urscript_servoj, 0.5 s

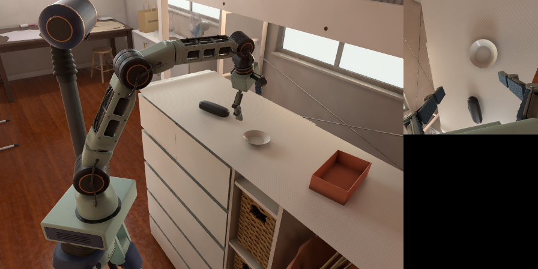R joints -26 21 12 71 7 69 62, 492 391 139, 16 37 -92, -41 -82 -40, 138. Torso joints 435. Camera 506 -723 672, -15 84 -52, 98 18 2
servoj([-0.4581, 0.3592, 0.2162, 1.2306, 0.1281, 1.2001, 1.0781])
rq_move(0)
set_torso([0.435])

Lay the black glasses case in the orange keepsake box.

servoj([-0.5771, 0.6294, 0.2905, 0.8495, 0.2470, 1.5479, 1.2526])
